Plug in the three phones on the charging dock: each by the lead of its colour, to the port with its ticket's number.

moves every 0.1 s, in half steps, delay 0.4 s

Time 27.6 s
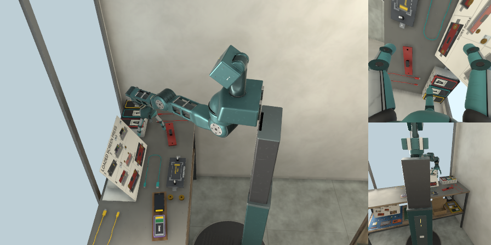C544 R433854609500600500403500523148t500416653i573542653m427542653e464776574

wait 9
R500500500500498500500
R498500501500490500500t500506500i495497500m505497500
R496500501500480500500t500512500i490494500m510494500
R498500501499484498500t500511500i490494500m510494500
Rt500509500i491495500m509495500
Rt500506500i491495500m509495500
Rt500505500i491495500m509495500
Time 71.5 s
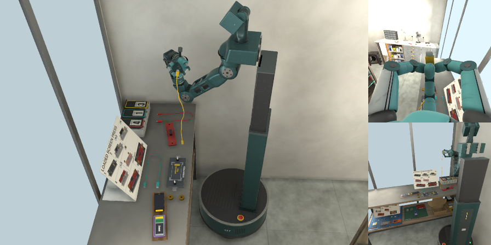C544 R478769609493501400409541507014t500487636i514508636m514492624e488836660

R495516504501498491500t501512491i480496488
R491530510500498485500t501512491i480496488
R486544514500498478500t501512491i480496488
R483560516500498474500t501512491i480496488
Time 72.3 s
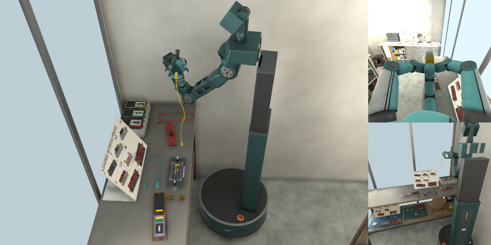C544 R476775611494502400414551506014t500487636i514508636m514492624e493841659

R447570498503528490500t501512491i480496488
R440566496505532496500t501512491i480496488
R436566496507534497500t501512491i480496488
R434566497508536499500t501512491i480496488
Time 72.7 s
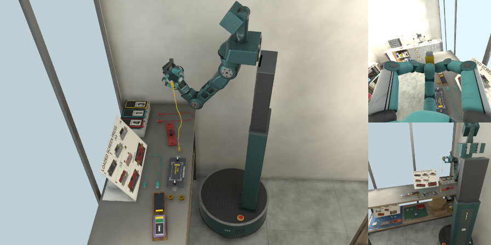C544 R470791614491502400426566509014t500487636i514508636m514492624e504850657

R434564497506536500500t501512491i480496488
R436564496506536500500t501512491i480496488
R436566496506536498500t501512491i480496488
R437566500507536497500t501512490i480496488
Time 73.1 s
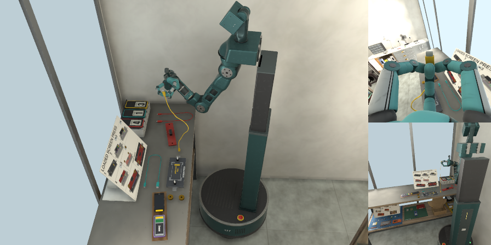C544 R457806613469506405433570526014t500487636i514508636m514492624e512854654

R438566506509534494500t501512490i480496488
R441566513508530493500t501512491i480496488
R442566522509528490500t501512491i480496488
R445568529507528486500t501512490i480496488
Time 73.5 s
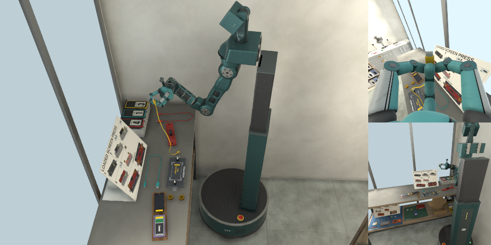C544 R442820613445510417443569546014t500487636i514508636m514492624e518858650

R448568536506526483500t501512490i480496488
R456566541508524482500t501512490i480496488
R463566547508522482500t501512490i480496488
R474568552508520482500t501512490i480496488
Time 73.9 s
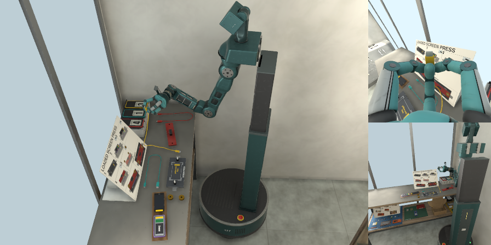C544 R428835616428518432459568561014t500487636i514508636m514492624e521859648

R484568556510520481500t501512490i480496488
R496566560510522481500t501512490i480496488
R506566562510520483500t501512490i480496488
R512566562510518483500t501512490i480496488
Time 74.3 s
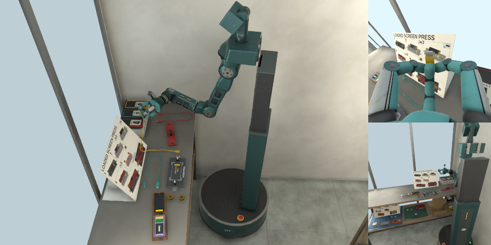C544 R419848623421529446477568569014t500487636i514508636m514492624e521859649

R515566563510518483500t501512490i480496488
R517566562513516479500t501512490i480496488
R520566561515512479500t501512490i480496488
R522564560517508478500t501512490i480496488
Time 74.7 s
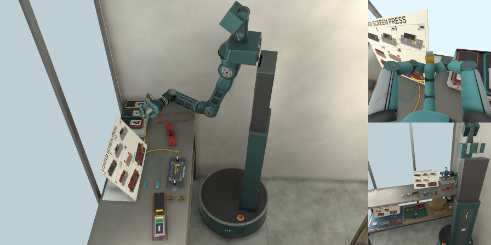C544 R416863636419543460498566575014t500487636i514508636m514492624e524859650

R524566559518506475500t501512490i480496488
R521562556517506474500t501512490i480496488
R521560552515506472500t501512490i480496488
R520556548514508471500t501512490i480496488
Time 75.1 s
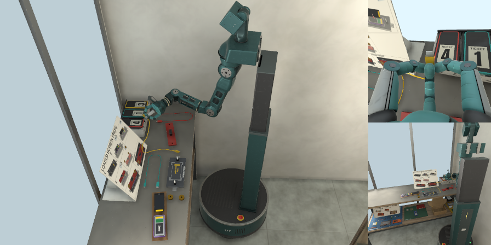C544 R420880652423559475517556581014t500487636i514508636m514492624e526860651

R519552546511510468500t501512490i480496488
R518548544509510468500t501512490i480496488
R517542541509510468500t501512490i480497488
R516534534508510473500t501512490i480497488
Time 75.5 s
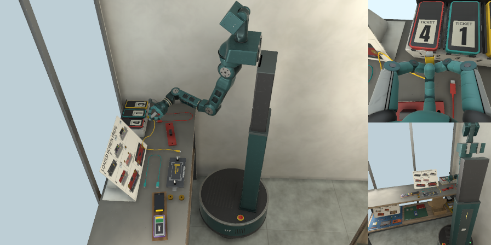C544 R425892663433573485528544585014t500487636i514508636m514492624e525859654

R514526529506510478500t501512490i480497488
R511518521504508483500t501512490i480497488
R508510514504504490500t501512490i480497488
R505504507502502495500t501512490i480497488
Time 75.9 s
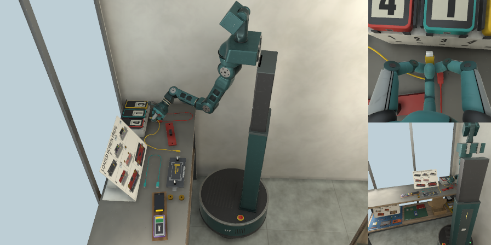C544 R430905674453588496544527586014t500487636i514508636m514492624e521857657

R502502504t501512490i480497488
Rt501512490i480497488
R500500500t501512490i480497488
Rt501512490i480497488
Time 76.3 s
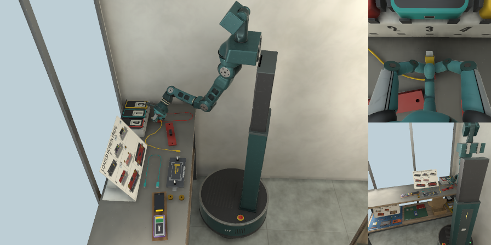C544 R433910680465594502552518584014t500487636i514508636m514492624e518856659

Rt501512490i480497488
Rt501512490i480497488
Rt501513490i477495485m501499499
R493500499500500494500t501515488i475493482m503498496
R486500497497500486500t501515487i475493482m504498496
R478502498495500478500t501516487i476494483
R473504498495500472500t501515487i476494483m501499499
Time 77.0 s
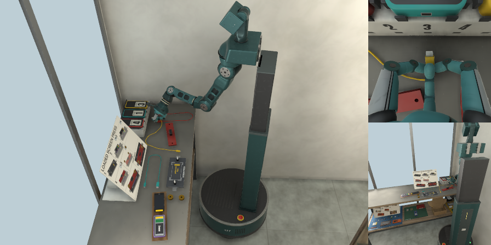C544 R433910680466594502552517584014t500487636i514508636m514492624e518856659

R471500499496502474500t501515487i476494483m500500501
R476498499495502478500t501515487i476494483
R482498499497500486500t501515487i476494483
R487498499498500496500t501515487i476494483
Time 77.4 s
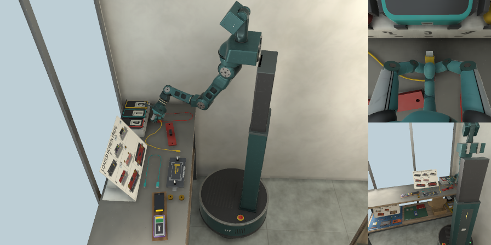C544 R431910680475597500554514583016t500487636i514508635m517490620e512853661

R491498499500500504500t501515487i476494483
R489496500502500510500t501515488i476494484
R487496501503500512500t501515488i476494484
R487494499501500513500t501515488i476494484
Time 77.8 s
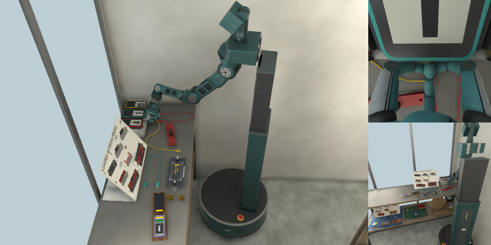C544 R426911679491600497556508582016t500487636i514508635m517490621e499844665

R482490499501500513500t501515488i476494484
R478490498t501515488i476494483
R476490499502498506500t501515488i476494483
R474490500502498506500t501515488i476494483
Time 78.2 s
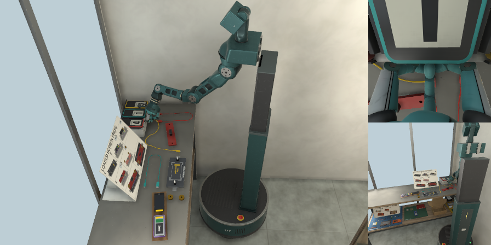C544 R425911679487599498556509582016t500487636i514508635m517490621e500844665

R478490498t501515488i476494483
R476488499500500506500t500516488i479488482
hold
hold
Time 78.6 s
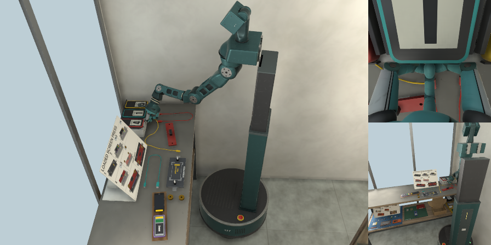C544 R423910679482598498556512582016t500487635i514508636m517490621e501845665

R478490500t500510493i486492490
R482492499t500502499i497498499
R488494498501500502500t500499500i500500501m499500500
R495498498500500500500t500498500i501500500m498501501
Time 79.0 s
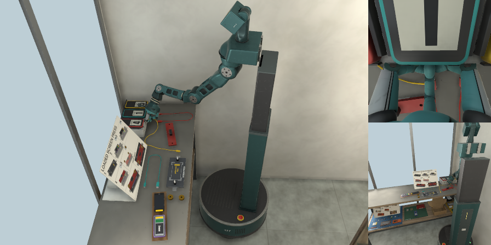C544 R423910679481598498555513582016t500487636i514508636m517490621e500845665

R499500498t500498499i501500499m497501501
R502502499499500498500t500498499i501501499m497502501
R504500498t500492500i506503499m485509508
R504498498t500489500i508505500m474515512
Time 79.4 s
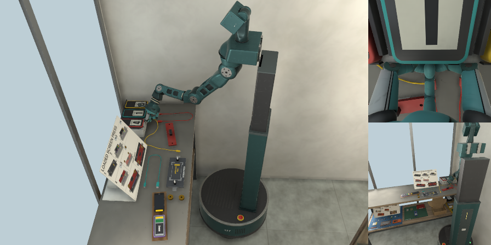C544 R423909679480598498555513582018t500486636i516509637m517490621e501845665

R504494498t500489501i509505500
R508488499t500496501i503502501m473516510
R517476500502498499500t500499501i499499501m477513507
R531468502504494498500t500503500i496498500m485509504
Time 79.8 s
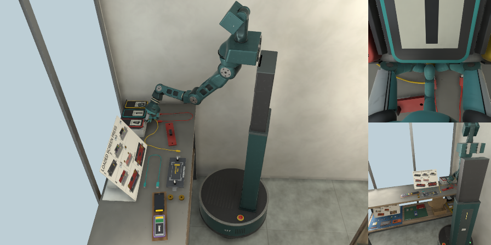C544 R423909679481598497555513582018t500481636i519511636m509495625e502846664

R550474506506488493500t500504500i496497500m497501501
R566486508507484484500t500504500i496498500m504498500
R561498506503484481500i497498500
R543506506501488482500
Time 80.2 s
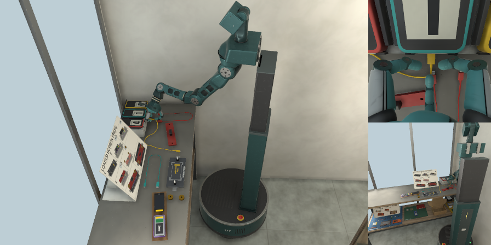C544 R426906679481598498554512583035t500474637i524514637m479512636e504848664

R523508504500494489500
hold
R502500499499500498500
hold
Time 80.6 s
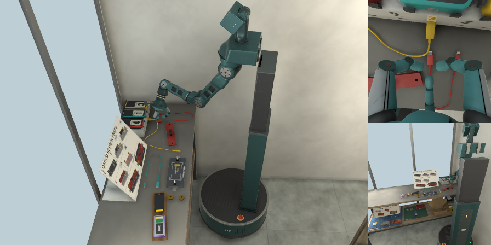C544 R439903680491600500546504589028t500478637i520511636m480511637e509851663

Rm505497502
R498500501
Rm508495494
Rm509495494
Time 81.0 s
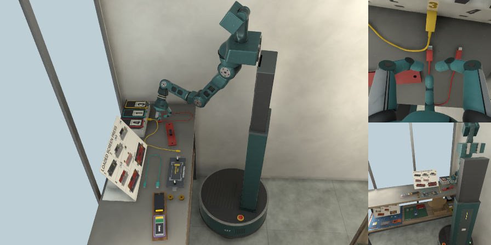C544 R441904681495600500545503589027t500478637i519511636m481511637e509850663

Rm508495494
Rm508496493
Rm507496493
Rm507496493
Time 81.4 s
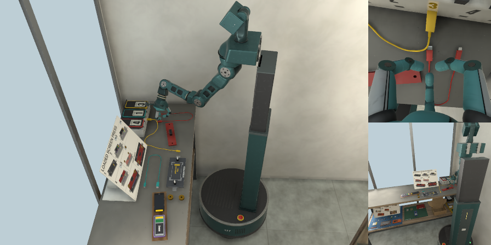C544 R441904681495600500545503589022t500478637i519511636m487507635e508850663

Rm507496492
Rm506496492
Rm506497492
Rm506497492
